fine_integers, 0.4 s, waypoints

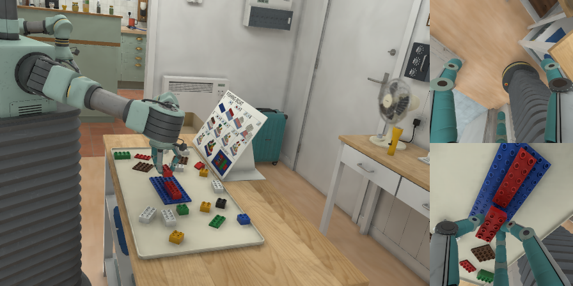R 370 -351 68, 0 1 -100, -91 40 0, 18, tips 0 -40 146, 5 1 147, -5 1 147. L 417 408 230, 0 0 -100, 71 -71 0, 142, tips 0 82 147, 71 -41 147, -71 -41 147. Base. Camera -472 -1247 648, 73 58 -35, 65 -75 12
36990,-35063,6822,-17125,26285,71,1757,0,-4011,14605,517,145,14687,-466,145,14705,41698,40783,22956,29015,11969,-49,14210,0,8201,14657,7109,-4104,14653,-7110,-4104,14653,0,0,0

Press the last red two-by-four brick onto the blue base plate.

37117,-34885,6038,-17121,26249,62,3387,0,-1559,13842,-2577,-1489,11959,2635,-1493,11974,41689,40772,22956,29018,11970,-60,14210,0,8202,14656,7109,-4104,14653,-7110,-4104,14653,5,1,2
